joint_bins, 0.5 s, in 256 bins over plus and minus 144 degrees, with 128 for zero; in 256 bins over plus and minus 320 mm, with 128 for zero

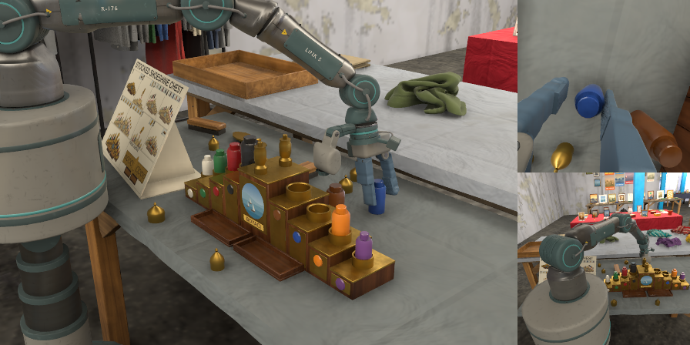R joints 25 81 47 -14 46 -115, 700 -363 758, 3 -21 -98, -99 -16 0, 55. Torso joints 252. Base. Camera -52 -1373 1340, 39 84 -38, 90 -43 -3

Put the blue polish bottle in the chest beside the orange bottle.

128 128 127 128 129 128 51 128 128 128 128
